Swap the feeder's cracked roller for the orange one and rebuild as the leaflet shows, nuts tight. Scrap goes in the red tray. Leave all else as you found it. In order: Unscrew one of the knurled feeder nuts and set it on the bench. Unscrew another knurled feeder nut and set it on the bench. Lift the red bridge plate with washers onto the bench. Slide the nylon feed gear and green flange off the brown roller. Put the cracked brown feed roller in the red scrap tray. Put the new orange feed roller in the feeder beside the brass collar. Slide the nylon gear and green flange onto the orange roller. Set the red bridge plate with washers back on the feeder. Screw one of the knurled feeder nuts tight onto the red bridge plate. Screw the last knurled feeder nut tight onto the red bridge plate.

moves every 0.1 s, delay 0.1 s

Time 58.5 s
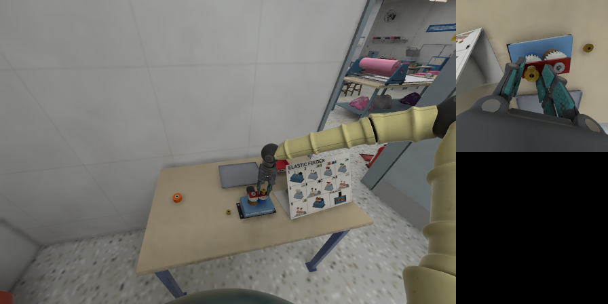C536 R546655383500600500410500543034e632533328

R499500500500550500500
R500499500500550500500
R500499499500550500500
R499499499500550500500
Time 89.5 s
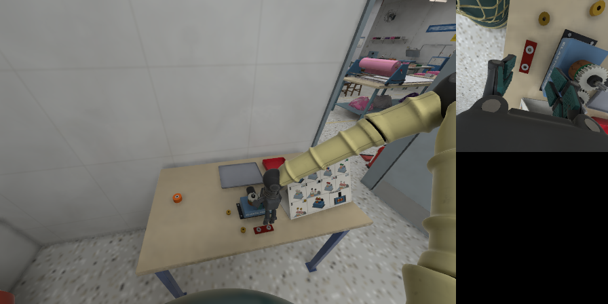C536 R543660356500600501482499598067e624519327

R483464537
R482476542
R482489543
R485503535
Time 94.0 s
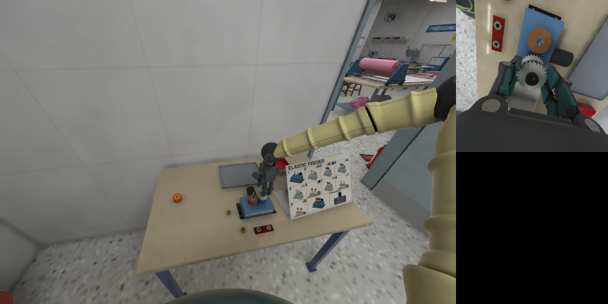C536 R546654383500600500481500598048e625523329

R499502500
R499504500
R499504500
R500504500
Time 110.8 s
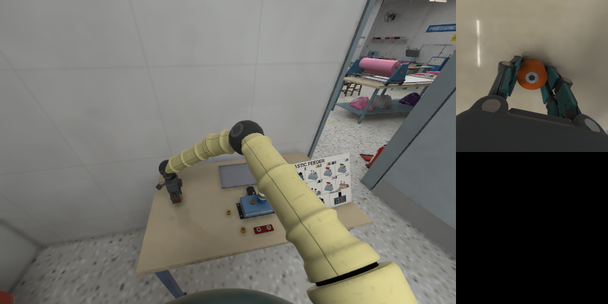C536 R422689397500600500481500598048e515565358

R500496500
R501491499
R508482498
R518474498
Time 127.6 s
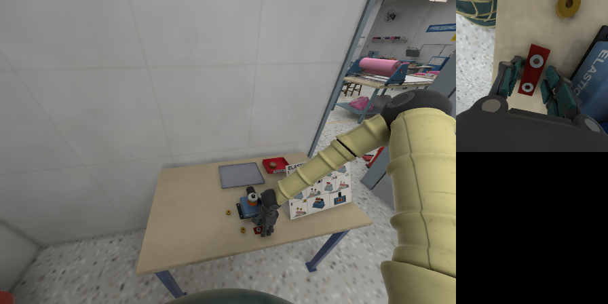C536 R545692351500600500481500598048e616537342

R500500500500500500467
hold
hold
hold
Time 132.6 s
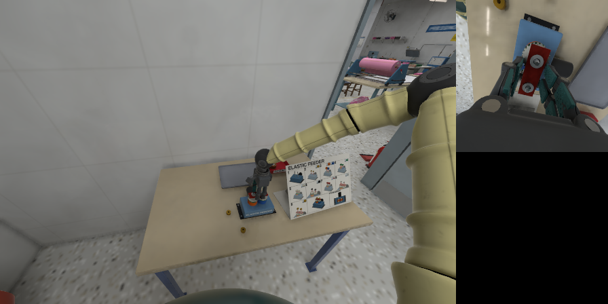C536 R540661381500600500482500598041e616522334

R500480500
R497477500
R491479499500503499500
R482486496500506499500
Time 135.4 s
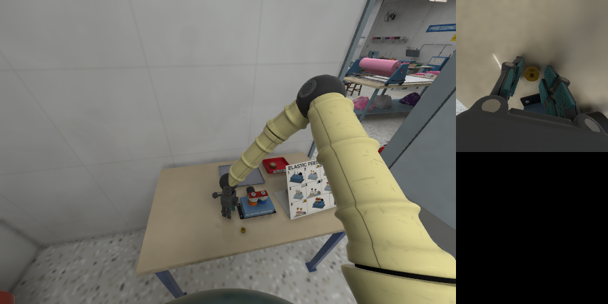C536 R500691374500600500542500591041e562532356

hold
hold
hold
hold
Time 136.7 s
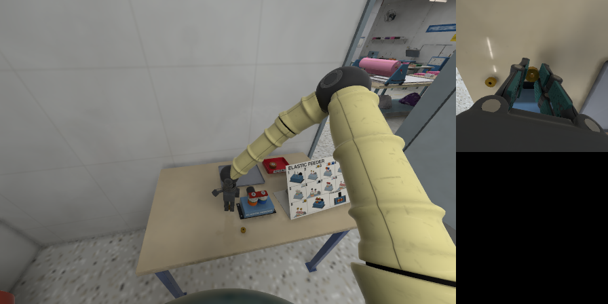C536 R502675374500600501492499600022e580525351

R516469503499455500500
R520472504500455499500
R523474505500455499500
R526477505499455500500
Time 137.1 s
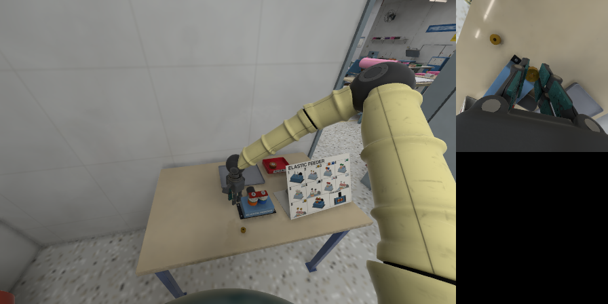C536 R511661376500600501430499572022e598524344

R527480505499456500500
R527484506500456500500
R526487506500455499500
R526490505500455499500
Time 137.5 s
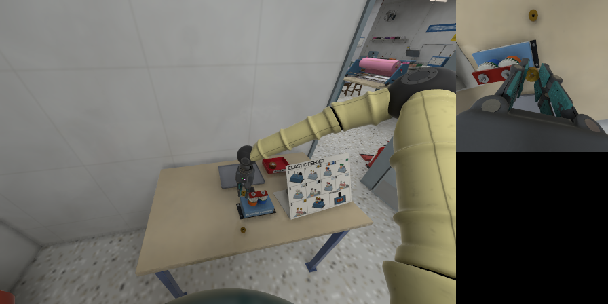C536 R522653378499600500401499512022e615527338

R524493505500456499500
R520498504500462499500
R512504502500475500500
R505506501500487500500
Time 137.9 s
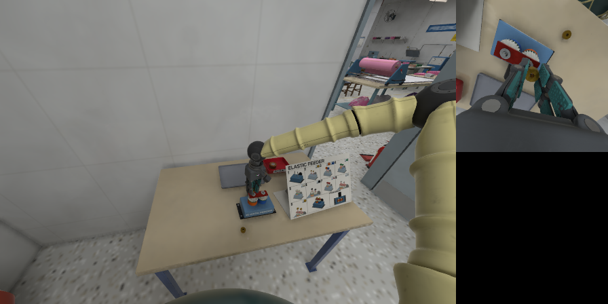C536 R532651380500600500412500453022e625532334

hold
hold
R499500500
hold
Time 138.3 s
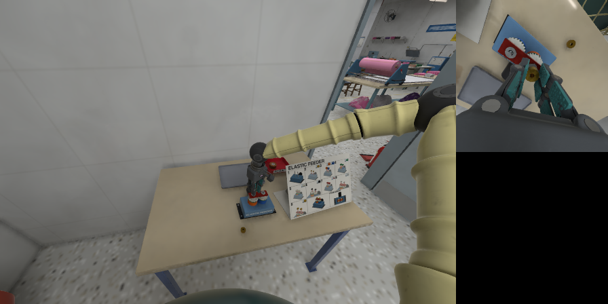C536 R533652380500600500415500447022e625532334

R500500500
hold
R500501499
R499503499
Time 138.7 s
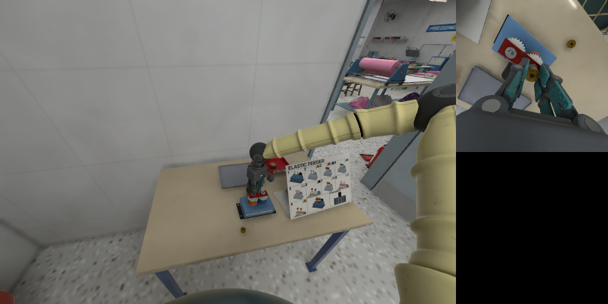C536 R533652380500600500415500447022e625532334

R499505500
R500506500
R500505500
R500505500
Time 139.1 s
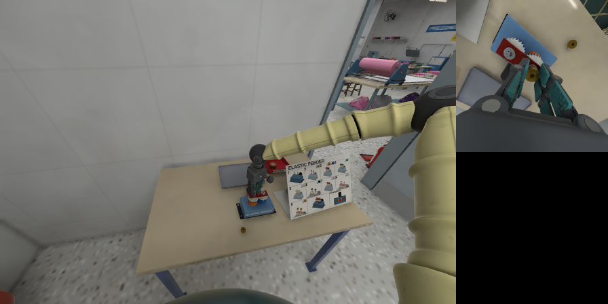C536 R533655380500600500415500447022e625533335

hold
R500501500
hold
hold
R499502500500521500500e494493501
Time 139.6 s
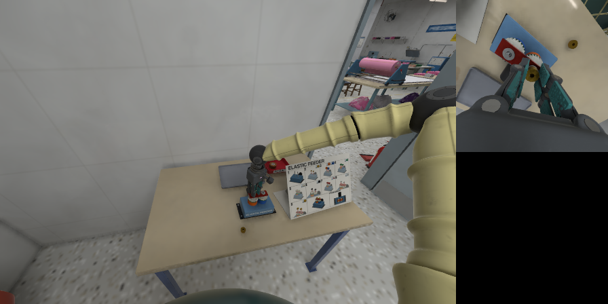C536 R533655380500600500415500447022e624534335

R499502500500542500500
R499502500500550500500
R499502500500551500500
R499502500500551500500
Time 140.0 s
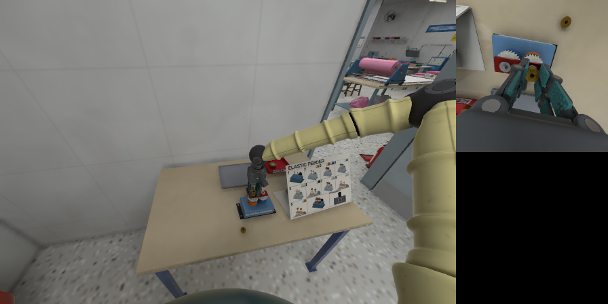C536 R533655380500600500401500514022e621529335

R499502500500550500500
R499502500500551500500
R499502500500552500500e486485501
R499502500501553500500
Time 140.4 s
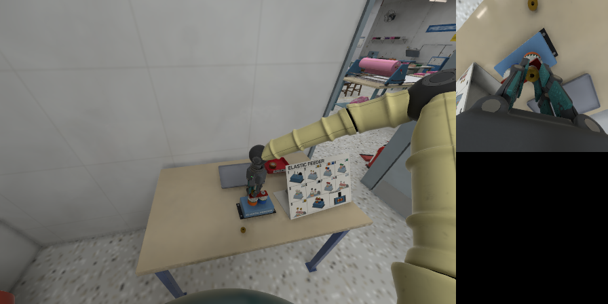C536 R533656380500600500439500579022e616524335

R499502500501553500500
R499502500500553500500
R499502500500553500500e480483500
R499502500500554500500
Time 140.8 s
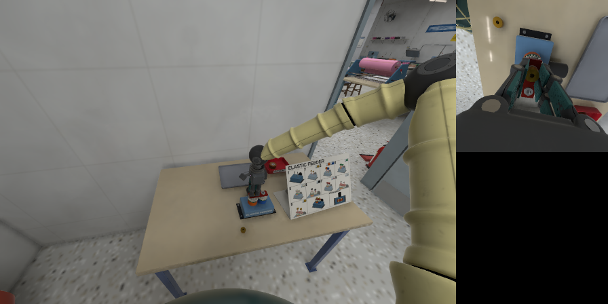C536 R533656380500600500515500599022e609516335

R499502500500554500500
R499502500500553500500e473479500
R499502500500553500500
R499502500500553499500
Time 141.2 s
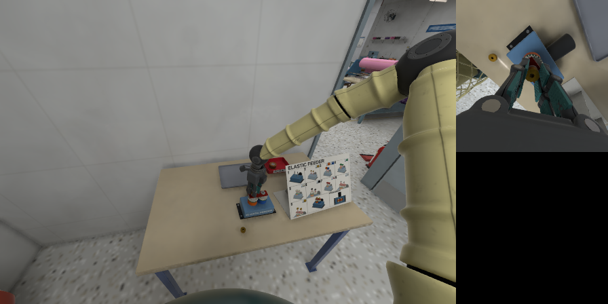C536 R533656380499600500582500558022e598508335

R499502500500553499500
R499502500501553500500e461479498
R499502500501553500500
R499502500500553499500e456482497
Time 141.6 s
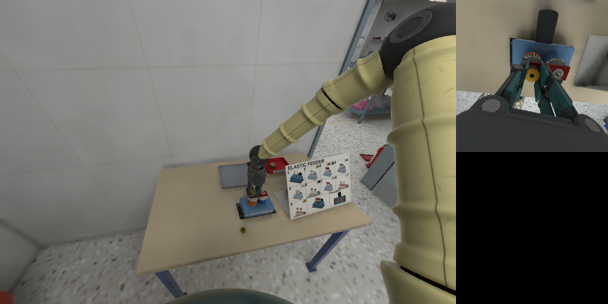C536 R533656380499600501598501481022e584500334

R499502500500554499500
R499502500500553499500
R499502500500553499500e457489497
R499502500500553499500
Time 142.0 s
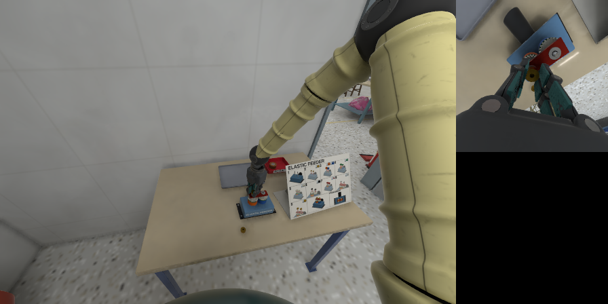C536 R533656380499600500554501416022e567493332

R499502500500553499500
R499501500500537499500
R499502500500516499512
hold
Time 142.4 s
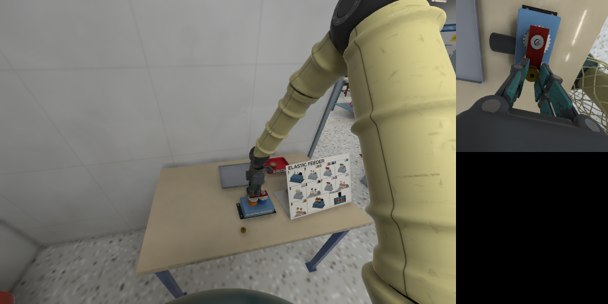C536 R533656380500600501504501400022e557491331

R499502500500500500500
R499500500
R500499500500499500500
R500499499500484500500e507501501
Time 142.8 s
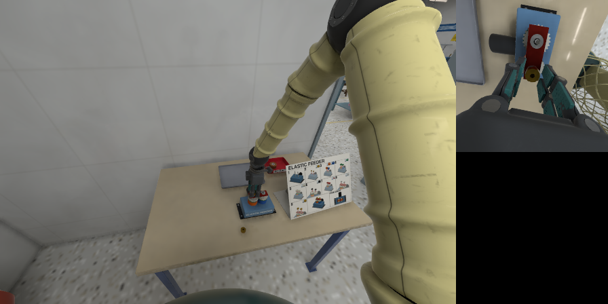C536 R533656380500600501504501400034e557491331

R500500499500463500500
R500500500500451500500
R500500501500447500500
R500500500500447500500e537511504
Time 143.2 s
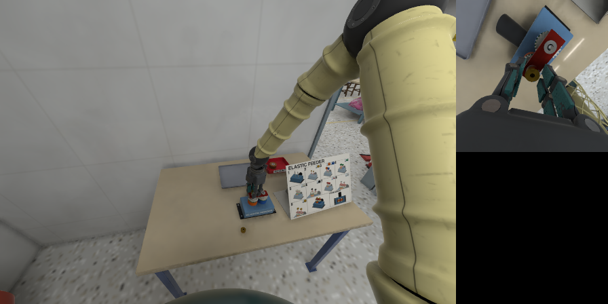C536 R533656380500600501566500425034e569494332

R499500500500448500500
R499500500500448500500
R500499500500448500500e540517503
R501500499499449500500
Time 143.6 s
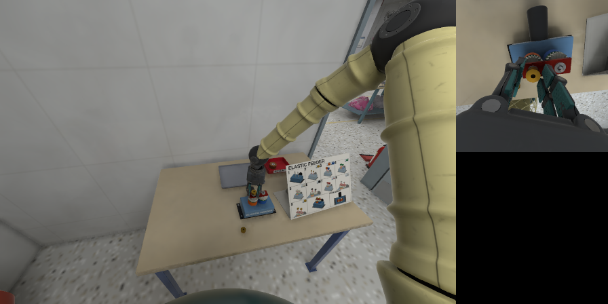C536 R533656380500600501600500495034e586501334

R500500499499448500500e534520503
R499500500500448500500
R499500500500448500500
R499500500500448500500
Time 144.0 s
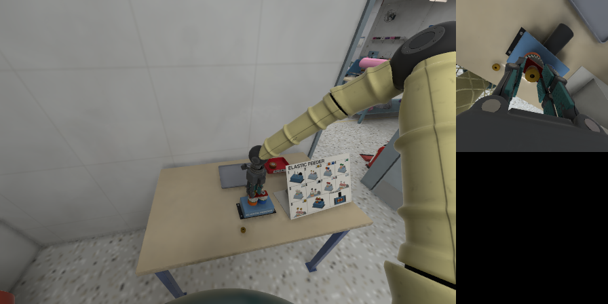C536 R533656380501600500573499568034e601510335

R500500500500448501500e525519501
R500499500500448500500
R499500500500447500500
R499500500499448500500
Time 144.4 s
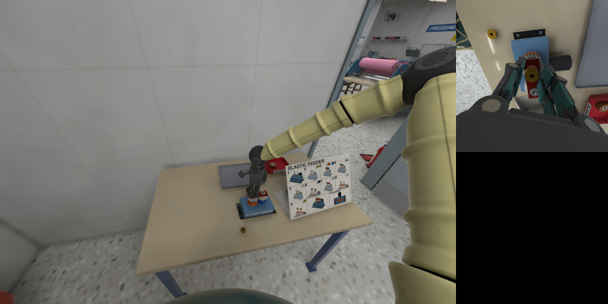C536 R533656380500600501501499600034e611518335

R500500499499448500500
R500500500500447500500
R499500499500448500500
R499499500500448500500
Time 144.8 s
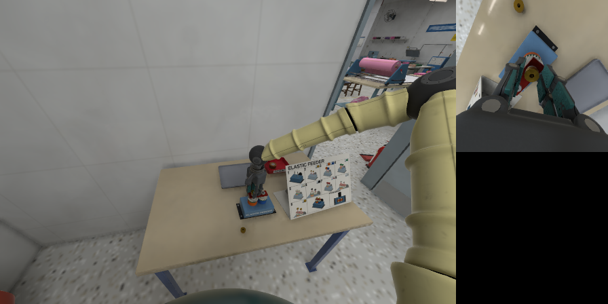C536 R533656380500600500429500570034e618526335

R499500500500449500500
R500500500500450500500
R500500499500451500500
R500500500500450500500
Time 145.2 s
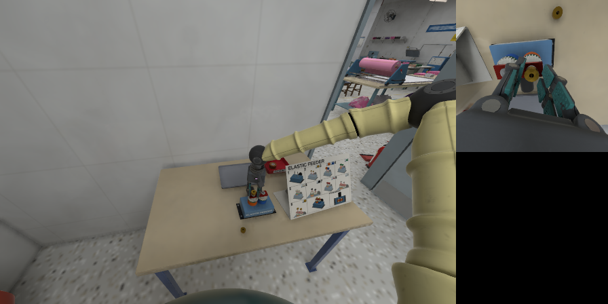C536 R533656380500600500400500501034e623532335

R499499500500450499500
R499500500500460500500
R499500500500480500500
R500500499500495500478
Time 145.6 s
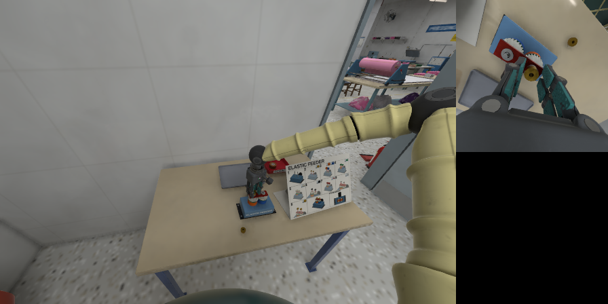C536 R533656380500600500415500447034e625535335

R500499499
hold
R499500500500500500500
hold
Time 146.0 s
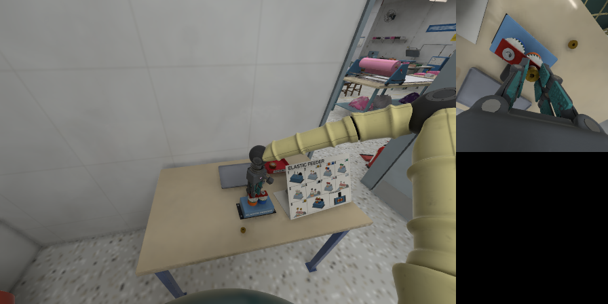C536 R533656380500600500415500447022e625535335

hold
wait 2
R499499500500521500500
R499499500500543500500e492488500
R499499500500550500500
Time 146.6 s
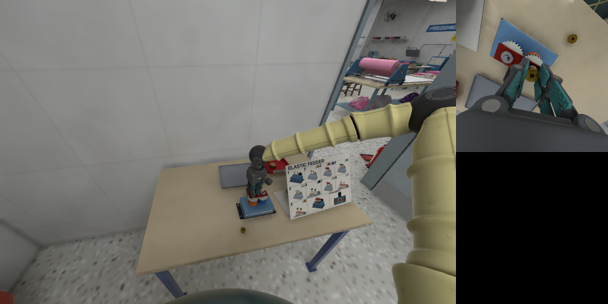C536 R533656380500600500403500476022e623532335

R499499500500550500500
R499499500500550500500
R499499500501550500500
R499499500501550500500
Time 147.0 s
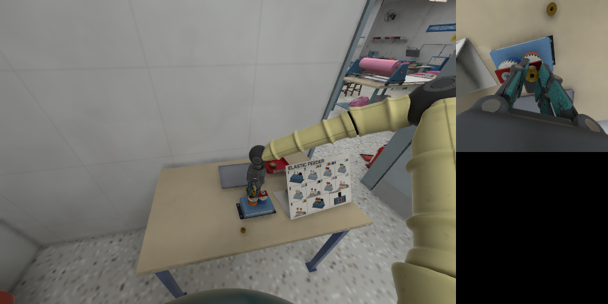C536 R533656380500600500414500550022e619527335

R499499500500552500500
R499499500500553500500e486484500
R499499500501553500500
R499499500501552500500
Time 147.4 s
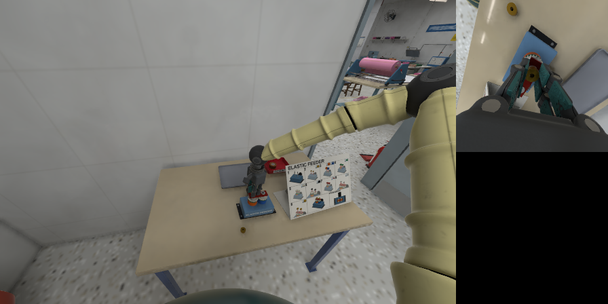C536 R533656380500600500476500597022e613521335

R499499500500552500500e482483499
R499499500500552500500
R499499500501552500500
R499499500501553500500e475479499
